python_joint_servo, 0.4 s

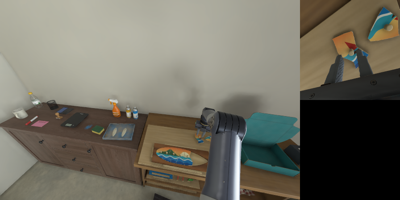R joints 12 60 53 0 67 3, 643 -128 66, 0 0 -100, -26 -97 0, 29. Torso joints 534. Base. Camera 30 170 732, 84 16 -52, 19 -98 0
arm.servo_j([0.218, 1.040, 0.932, 0.002, 1.169, 0.044])
arm.gripper.move(0.029)
torso.move(0.534)
base.move(0.000, 0.000, 0.000)

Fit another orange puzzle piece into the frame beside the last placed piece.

arm.servo_j([0.222, 1.055, 0.948, 0.002, 1.138, 0.040])
